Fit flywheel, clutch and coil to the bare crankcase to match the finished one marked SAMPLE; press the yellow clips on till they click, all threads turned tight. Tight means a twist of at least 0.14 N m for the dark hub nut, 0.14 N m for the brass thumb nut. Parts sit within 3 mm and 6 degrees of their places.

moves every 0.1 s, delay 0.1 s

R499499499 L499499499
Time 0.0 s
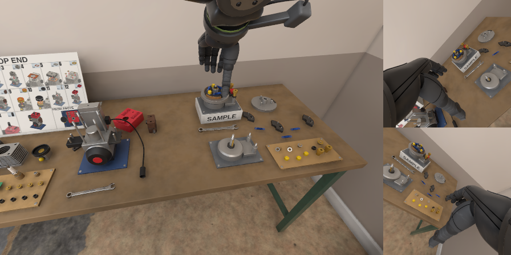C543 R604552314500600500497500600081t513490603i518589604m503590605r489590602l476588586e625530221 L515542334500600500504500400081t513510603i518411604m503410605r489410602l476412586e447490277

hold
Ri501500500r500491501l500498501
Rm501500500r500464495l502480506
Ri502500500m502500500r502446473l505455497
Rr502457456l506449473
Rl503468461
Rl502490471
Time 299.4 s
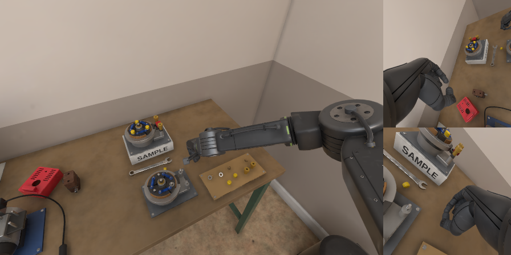C543 R502635354500600501458499591000t515533591i516543592m505536562r492534555l482533550e575556309 L390559317500600500473500404004t515473591i515449591m506464563r492466555l482467550e371550230

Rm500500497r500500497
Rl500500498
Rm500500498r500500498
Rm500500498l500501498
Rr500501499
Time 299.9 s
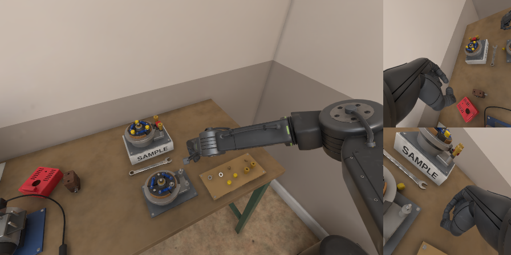C543 R502635354500600501458500591000t514534590i516542591m505536559r492534552l482533547e575556309 L390559317501600500473500404004t515473591i515449591m506464563r492466555l482467550e372550230

Rt501502499i501498499
hold
R498499498500497500500t500501499i500499499
R490498497501488500500t500497500i499504500m500500502r500499501l500500501
R481498495501478499500t500491501i499511500m500500504r500499503l501499502
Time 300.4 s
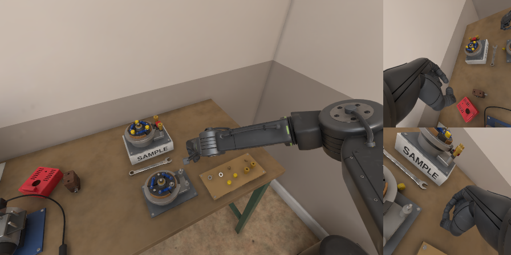C543 R501635354500600500456500590000t515533590i516543592m505536558r492535551l482534546e575556309 L390559317500600500473500404004t515473591i515449591m506464563r492466555l482467550e371550230

R473497493501469499500t500489500i498514500m500500504r500499504l500499503
R469497491500464499500m500500502r500499502e474482506 Le500500501
R467496491501461499500i499505500m500500502r500500502e470484506
R467498491501460499500m500500501l500500501e474497505
R467502492502460500500i500499500e480520503
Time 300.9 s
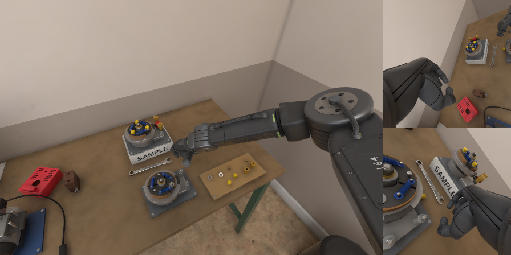C543 R489634351502600501420501560012t514522590i514557592m505536562r492533555l482533549e568551311 L390559317500600500473500404004t515473591i515449591m506464563r492466555l482467550e372550230

R468508492502460501500
R472515492502460501500
R477520493501462501500
R482521494501467501500
R488518495501474501500
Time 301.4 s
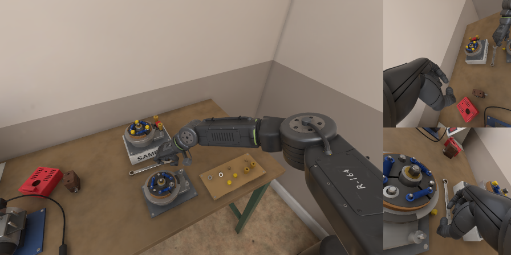C543 R477639348501600504400501508012t514522590i514556592m505536562r492534556l482533550e560565311 L390559317500600500473500404004t515473591i515449591m506464563r492466555l482467550e371550230

R493511496501484501500
hold
hold
hold
hold
R501504499
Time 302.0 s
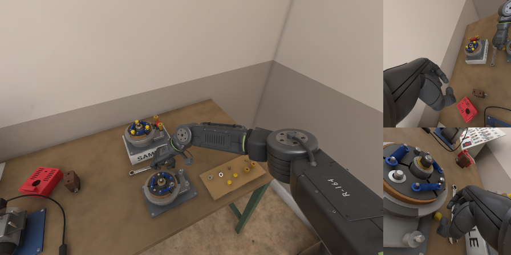C543 R474643347499600505401500490012t514522590i514556592m505536562r492534556l482533550e554574309 L390559317500600500473500404004t515473591i515449591m506464563r492466555l482467550e372550230

R501508499
R501514499
R501516499
R501516500
R501512499
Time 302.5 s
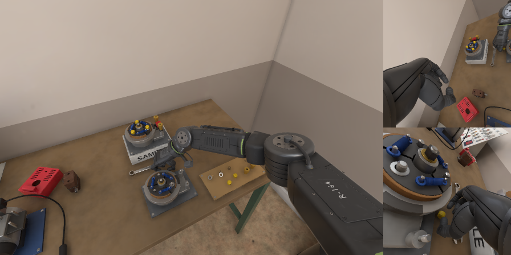C543 R474648347499600505401500490012t514522590i514556592m505536562r492534556l482533550e552578308 L390559317500600500473500404004t515473591i515449591m506464563r492466555l482467550e372550230

R501507499
hold
hold
hold
Rt500503500i500497500
Rt500505500i500495500
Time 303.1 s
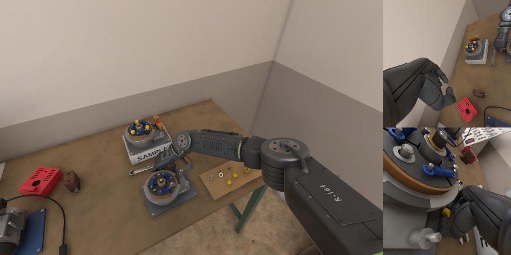C543 R474650347499600505401500490011t514522590i514556592m505536562r492534556l482533550e552579307 L390559317500600500473500404004t515473591i515449591m506464563r492466555l482467550e372550230

R500500499i501495500
Ri501495500
Rt500502500i501495500
R501499499i500495500
Rt500502500i500495500
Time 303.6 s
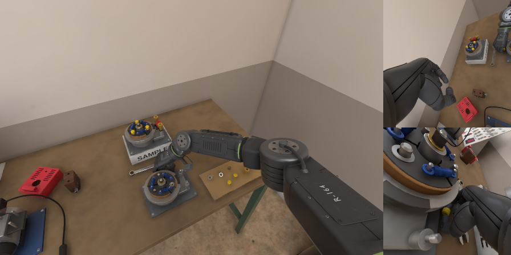C543 R474651347499600505401500490003t515527590i516549592m505536562r492534556l482533550e551579307 L390559317501600500473500404004t515473591i515449591m506464563r492466555l482467550e372550230

Rt500498500i500499500
Rt500501499i500498498m500500499r500500499
Rt501504498i501495497m500500498r500500497l501500498
Rt501505498i501495497m500500497
Rt500506498i501494497m500500497
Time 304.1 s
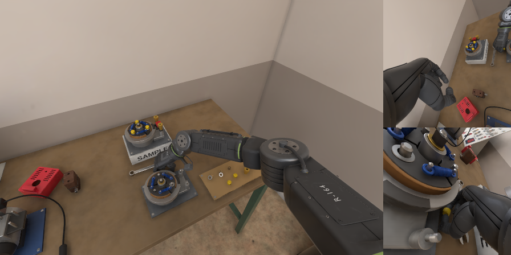C543 R474651347499600505401500490001t515528590i515547592m505536560r492534553l482533548e551579307 L390559317500600500473500404004t515473591i515449591m506464563r492466555l482467550e372550230

Ri501494497m500500497r500500498l501500498
Rm500500497r500500498
Rr500500498l500500498
Ri501493496m500500497r500500498l500500498
hold
Rm500500498r500500498l500500498
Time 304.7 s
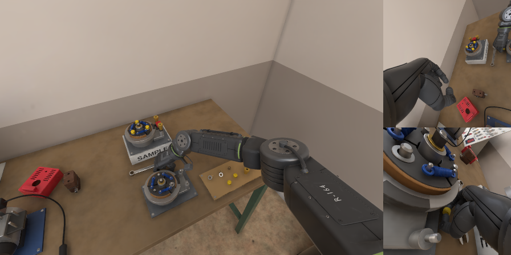C543 R474651348499600505401500490000t514529589i515547592m505536555r492534550l483533545e551579307 L390559317501600500473500404004t515473591i515449591m506464563r492466555l482467550e372550230

hold
R501495499m500501498r499501498l500501499
R501488499e501490504
R501478499
R501470499
R501465499
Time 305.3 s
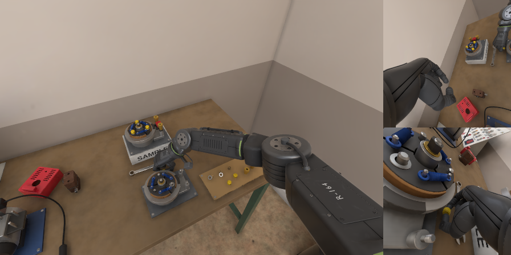C543 R474647347499600505401500490000t514529589i515547592m505537553r491534548l482534544e552577308 L390559317501600500473500404004t515473591i515449591m506464563r492466555l482467550e372550230

R501463499
R501464499
R501468499
R501477499t501504499m500501500r500501499l500501499
R501486499e500490502
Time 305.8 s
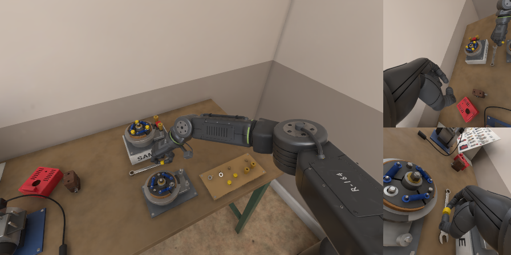C543 R474633348499600505400500490000t514529589i515547592m505537553r491534548l482534544e556568311 L390559317501600500473500404004t515473591i515449591m506464563r492466555l482467550e372550230

hold
hold
hold
hold
R504500501
R514502511
